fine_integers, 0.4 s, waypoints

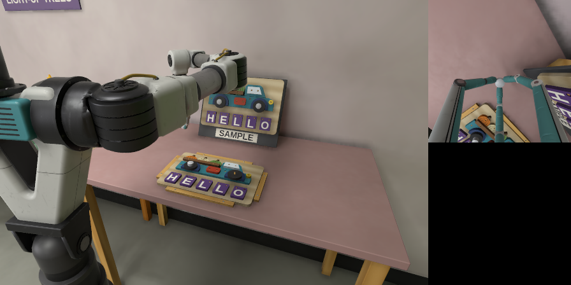R 676 -122 81, 1 0 -100, 17 -99 0, 19, tips 0 -15 199, 14 8 199, -14 8 199. Base. Camera -341 -427 546, 87 14 -47, 15 -99 -1
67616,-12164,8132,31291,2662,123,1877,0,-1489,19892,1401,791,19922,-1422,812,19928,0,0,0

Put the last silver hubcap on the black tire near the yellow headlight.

57124,-12995,8295,31329,2661,-10,455,0,-991,19740,718,398,19715,-731,403,19720,-4,36,0
